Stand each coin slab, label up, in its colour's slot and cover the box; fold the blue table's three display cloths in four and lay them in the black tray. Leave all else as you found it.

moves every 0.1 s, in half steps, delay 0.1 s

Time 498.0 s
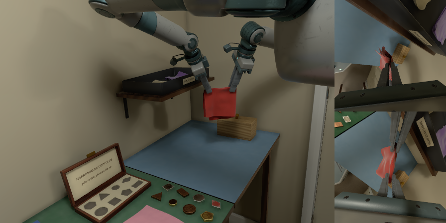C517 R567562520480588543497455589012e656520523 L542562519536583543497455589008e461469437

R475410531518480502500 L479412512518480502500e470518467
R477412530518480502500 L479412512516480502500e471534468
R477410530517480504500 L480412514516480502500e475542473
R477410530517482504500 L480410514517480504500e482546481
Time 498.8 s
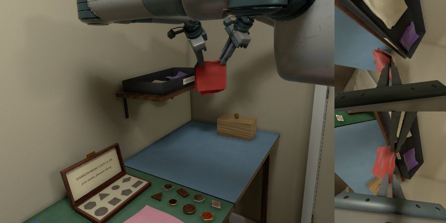C517 R559532531467578554479438576012e655502529 L535531524521573565479439576008e454477429

R474412532516480507500e515454505 L480412514517478506500e509540513
R467422532514480508500 L473422515516478507500e513536517
R458432535513478506500 L466432517513478506500e515534518
R444448539508478505500 L451450523510478505500e514542514
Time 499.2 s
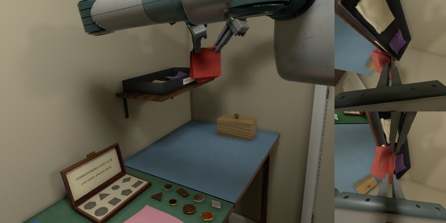C517 R554517537458571556472431567012e658494530 L531517527510567573472431567008e455483431

R431462544508476503500 L439464526508476503500e516554513
R419476546506476504500 L430478529505474502500e518562514
R414482548503476503500 L426482531503474503500e520568514
R414486548503476503500 L424486531503474501500e525568516
